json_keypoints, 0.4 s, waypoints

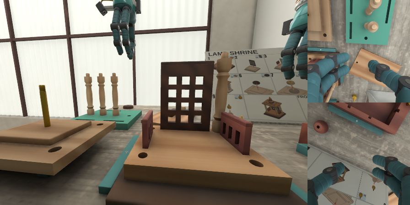R 400 -404 151, 0 0 -100, -22 98 0, 45, tips 0 -32 145, 12 30 146, -12 30 146. L 530 17 222, -1 0 -100, 97 -25 -1, 30, tips 0 24 146, 12 -23 147, -12 -23 146. Base. Camera 183 -13 117, 98 -14 -14, -14 -99 0
{"right": {"points": [399.7, -404.4, 271.5, 406.7, -435.6, 151.4, 392.4, -372.6, 151.6], "thumb": [0.0, -31.6, 145.3], "index": [11.5, 30.1, 146.4], "middle": [-11.5, 30.1, 146.4]}, "left": {"points": [531.2, 17.2, 342.0, 554.6, 10.8, 221.8, 506.4, 23.4, 222.1], "thumb": [0.0, 24.0, 145.7], "index": [11.5, -23.2, 146.9], "middle": [-11.5, -22.7, 146.4]}, "base": [0.0, 0.0, 0.000]}

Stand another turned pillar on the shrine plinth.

{"right": {"points": [399.7, -404.3, 271.4, 406.7, -435.9, 151.3, 392.3, -372.3, 151.4], "thumb": [0.0, -31.9, 145.4], "index": [11.5, 30.4, 146.4], "middle": [-11.5, 30.4, 146.4]}, "left": {"points": [572.5, 63.5, 314.9, 596.2, 57.4, 194.9, 548.1, 70.0, 195.0], "thumb": [0.0, 23.7, 145.8], "index": [11.5, -23.1, 146.9], "middle": [-11.5, -23.2, 146.3]}}
